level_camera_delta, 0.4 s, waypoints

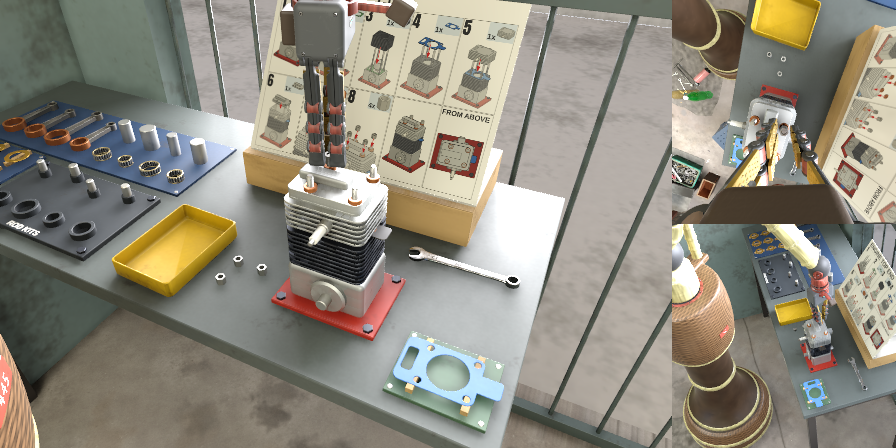R -12 315 557, 0 100 0, 16 0 99, 20. Camera 542, -1 62 78, 100 1 0

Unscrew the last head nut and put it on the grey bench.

R500501499500613500500
